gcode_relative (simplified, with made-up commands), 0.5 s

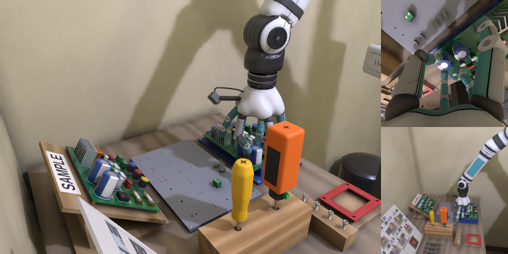R 536 49 65, 1 -1 -100, -94 -33 0, 28, tips 0 -21 146, 89 -29 145, 12 18 146, -14 19 146, -100 -32 140. Base. Camera 790 605 420, -16 -88 -45, -98 19 -3

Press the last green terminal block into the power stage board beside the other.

G91 G1 X73.2 Y29.7 Z8.9 A5.9 B-3.9 C1.0 S21.0
M100 (thumb) 0.0 2.4 -0.8
M100 (index) 21.4 -7.2 -14.4
M100 (middle) -0.9 -2.5 -0.9
M100 (ring) -0.3 0.4 0.8
M100 (little) -12.2 -3.9 -10.7
